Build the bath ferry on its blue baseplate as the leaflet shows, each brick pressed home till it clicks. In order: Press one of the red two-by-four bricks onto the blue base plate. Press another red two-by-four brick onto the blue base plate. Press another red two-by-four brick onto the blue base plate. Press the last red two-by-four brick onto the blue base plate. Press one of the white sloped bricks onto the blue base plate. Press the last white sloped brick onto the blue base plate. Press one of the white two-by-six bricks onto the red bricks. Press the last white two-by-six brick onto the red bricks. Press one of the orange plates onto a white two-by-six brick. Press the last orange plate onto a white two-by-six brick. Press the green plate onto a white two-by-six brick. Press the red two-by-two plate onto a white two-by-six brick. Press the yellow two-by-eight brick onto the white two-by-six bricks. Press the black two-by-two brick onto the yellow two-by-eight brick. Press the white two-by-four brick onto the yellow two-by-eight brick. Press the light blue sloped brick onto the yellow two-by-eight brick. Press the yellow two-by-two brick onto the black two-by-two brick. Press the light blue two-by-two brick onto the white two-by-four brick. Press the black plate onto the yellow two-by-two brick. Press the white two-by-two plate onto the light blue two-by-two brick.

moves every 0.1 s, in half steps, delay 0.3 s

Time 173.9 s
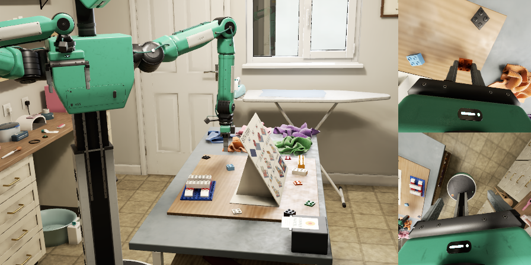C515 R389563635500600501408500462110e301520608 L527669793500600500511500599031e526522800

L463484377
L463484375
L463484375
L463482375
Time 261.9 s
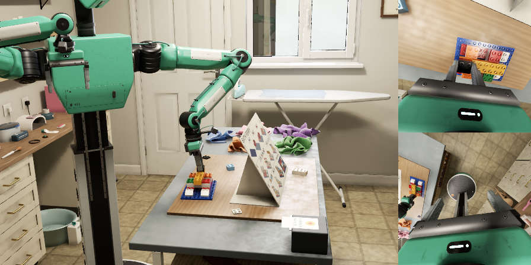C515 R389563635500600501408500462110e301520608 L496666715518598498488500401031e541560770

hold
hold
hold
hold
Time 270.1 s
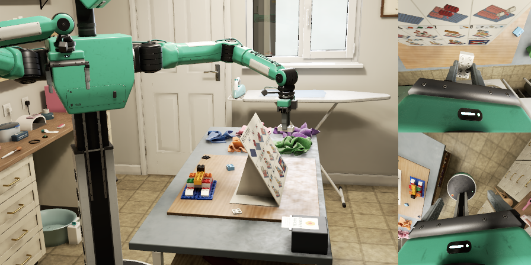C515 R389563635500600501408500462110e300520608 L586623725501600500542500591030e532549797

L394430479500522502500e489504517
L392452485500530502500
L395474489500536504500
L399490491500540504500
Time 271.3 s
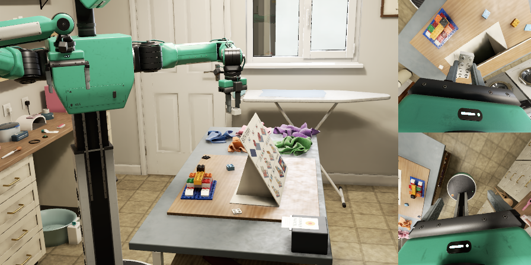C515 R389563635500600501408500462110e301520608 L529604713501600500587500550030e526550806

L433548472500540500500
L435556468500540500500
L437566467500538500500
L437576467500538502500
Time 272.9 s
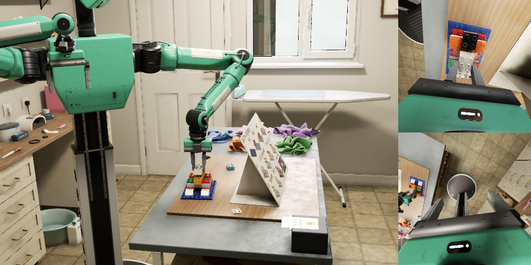C515 R389563635500600501408500462110e301520608 L494662702500600500599500488030e542559765

hold
L499500506
L499502512
L499504512
L499506510502500498500
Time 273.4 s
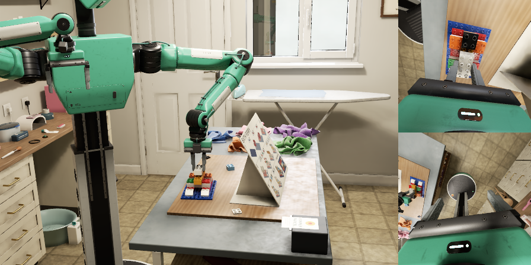C515 R389563635500600501408500462110e301520608 L494662702500600500599500488030e542559765

L499508506
L498508502
L498504500
hold
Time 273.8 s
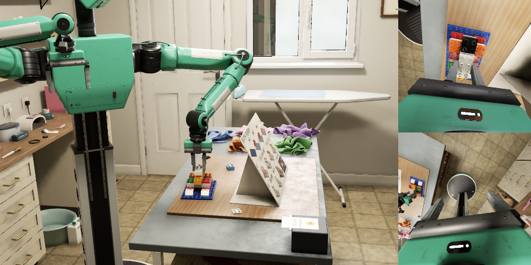C515 R389563635500600501408500462110e301520608 L495663704501600500599500488030e542559766

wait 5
L496498498
L496502498
L498514500
L498526500
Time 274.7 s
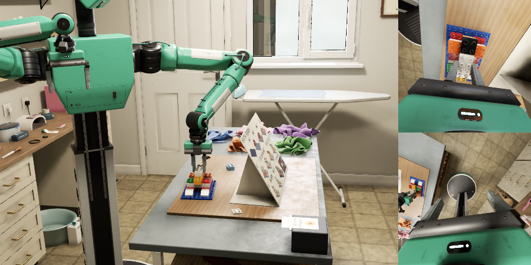C515 R389563635500600501408500462110e301520608 L495664704501600501599499488030e542560765

L498530500
L498524502
L498506502
L498488502
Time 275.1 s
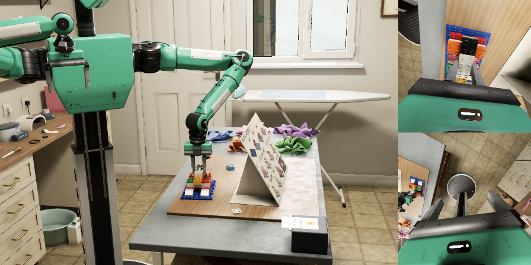C515 R389563635500600501408500462110e301520608 L495666704501600501599499488032e542560764

L498484502
hold
hold
hold
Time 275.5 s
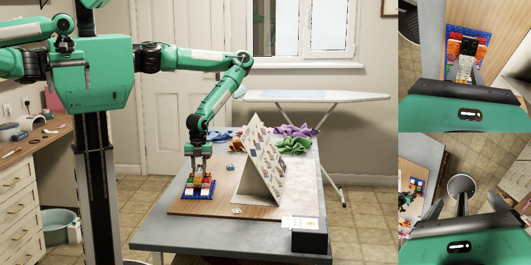C515 R389563635500600501408500462110e301520608 L495666703501600501599499488031e542561764

hold
L498498500500500500511
hold
hold
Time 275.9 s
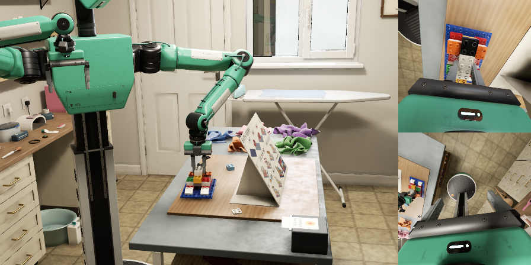C515 R389563635500600501408500462110e301520608 L495665704501600501599499488031e542560765

hold
L498496502
L498486502
L498476502
L498478502
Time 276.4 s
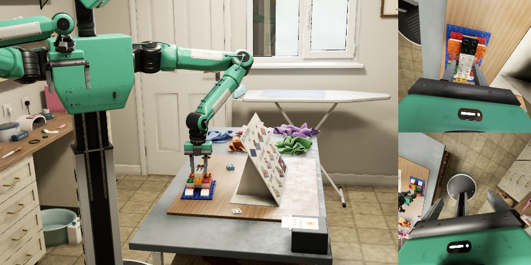C515 R389563635500600501408500462110e301520608 L495665704501600501599499488042e542560765

L498484504
L503486508500502500500
L510486519500504500500
L522484546500506500500
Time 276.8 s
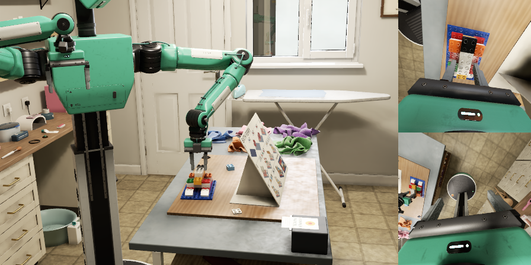C515 R389563635500600501408500462110e301520608 L495662704501600501599500488042e542559767

L533480575500510500500
L539478605498516500500
L541480623500520500500
L538484631500522500500e424442635
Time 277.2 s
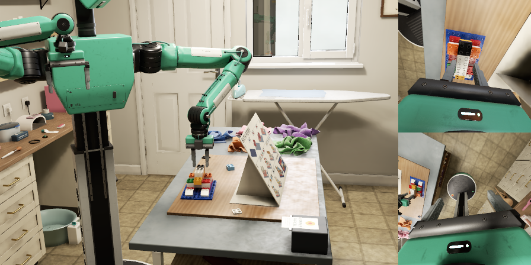C515 R389563635500600501408500462110e301520608 L497659708500600501599500485042e540556774

L535490629500524500500
L536494629500526500500
L538494631500526500500
L545494626500528500500e431424554
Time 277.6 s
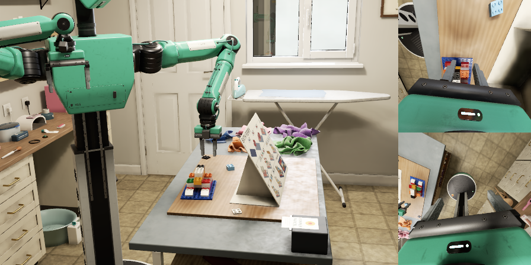C515 R389563636500600501408500462110e301520608 L506655733500600500596500472042e528544803

L553494624500528500500e445426533
L567492617500526500500e466432507
L580490607502526500500e485442491
L596486588502526498500e495464488
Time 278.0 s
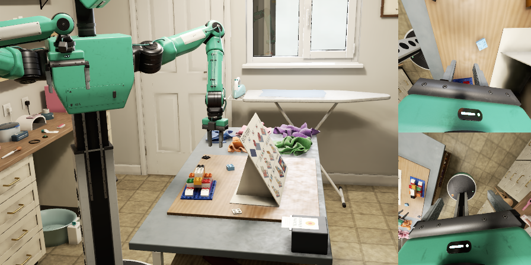C515 R389563635500600501408500462110e301520608 L515654760500600500589500454042e511528820

L609484573500526498500e498488496
L619482554500524500500e501514506
L626484539500522500500e509536507
L631490525500520500500
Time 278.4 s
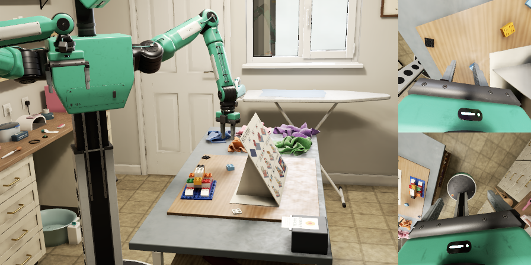C515 R389563635500600501408500462110e301520608 L532652783500600500579500438042e506516820

L632500514500516500500
L629518503500510498500
L620542497
L596570496
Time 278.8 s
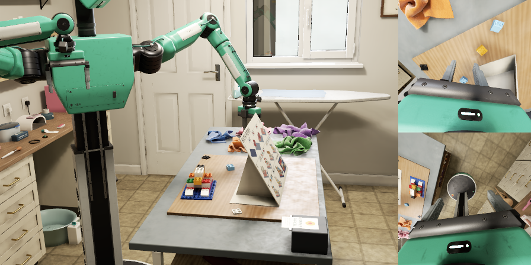C515 R389563635500600501408500462110e301520608 L559649792500600500568500427042e508523821

L568588496
L536582497
L512564499
L498538502
